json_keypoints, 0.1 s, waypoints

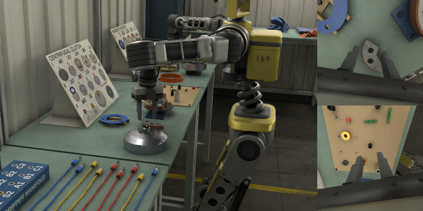R 339 -280 138, 0 0 -100, -94 -35 0, 31. L 338 144 33, 0 0 -100, -79 -62 0, 48. Base. Camera -89 1574 560, 25 -92 -31, -96 -27 3
{"right": {"points": [338.7, -279.6, 257.7, 362.9, -270.7, 137.7, 315.1, -288.4, 137.6]}, "left": {"points": [338.1, 143.7, 153.3, 311.6, 122.8, 33.2, 365.1, 164.7, 33.4]}, "base": [0.0, 0.0, 0.000]}

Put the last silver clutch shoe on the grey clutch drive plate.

{"right": {"points": [339.0, -278.6, 258.4, 363.0, -269.9, 138.5, 315.3, -287.6, 138.4]}, "left": {"points": [338.8, 143.4, 142.3, 312.3, 122.4, 22.2, 365.6, 164.5, 22.3]}}
